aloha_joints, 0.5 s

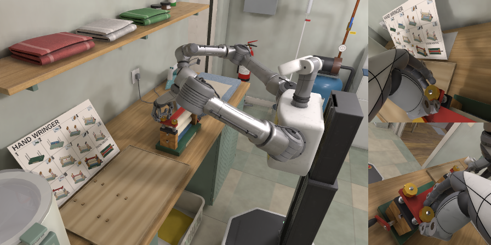R joints 93 60 -68 91 135 -80 -60, 617 -149 1056, 2 0 -100, -37 93 -1, 32, tips 15 27 134, 25 74 136, 7 75 135, -11 44 71. L joints 117 48 -99 114 85 -90 128, 635 101 1055, -1 -1 -100, -74 -67 1, 31, tips 15 -27 134, 26 -74 135, 7 -75 135, -11 -43 71. Torso joints 627. Base. Camera 164 1111 1747, 28 -79 -54, -93 -35 3
[2.037, 0.842, -1.726, 1.996, 1.489, -1.568, 2.232, 0.30, 0.015, -0.027, 0.134, 0.026, -0.074, 0.135, 0.007, -0.075, 0.135, -0.011, -0.043, 0.071, 1.618, 1.041, -1.190, 1.582, 2.348, -1.401, -1.039, 0.30, 0.015, 0.027, 0.134, 0.025, 0.074, 0.136, 0.007, 0.075, 0.135, -0.011, 0.044, 0.071, 0.627, 0.000, 0.000, 0.000]

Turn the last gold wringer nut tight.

[2.056, 0.748, -1.732, 1.874, 1.643, -1.706, 2.456, 0.30, 0.014, -0.026, 0.134, 0.026, -0.075, 0.135, 0.007, -0.075, 0.135, -0.011, -0.043, 0.071, 1.620, 0.932, -1.158, 1.431, 2.395, -1.642, -1.296, 0.30, 0.014, 0.026, 0.134, 0.025, 0.075, 0.136, 0.007, 0.075, 0.135, -0.010, 0.044, 0.071, 0.627, 0.000, 0.000, 0.000]
